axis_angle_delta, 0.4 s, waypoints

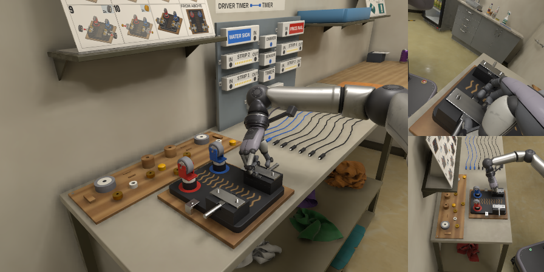R 377 -344 58, -35 11 -93, 31 95 0, 26, tips 13 13 90, 13 66 91, 5 36 60, -8 34 53. Base. Camera 247 249 426, 40 -82 -40, -91 -42 -5

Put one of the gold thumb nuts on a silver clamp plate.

position: 0.0 0.0 3.0; rotation: 0.49 -0.71 0.50 0.1; gripper: 2.6; thumb: 0.0 0.0 0.0; index: 0.0 0.0 0.0; middle: 0.0 0.0 0.2; ring: 0.0 0.0 0.2
base: 0.0 0.0 0.0
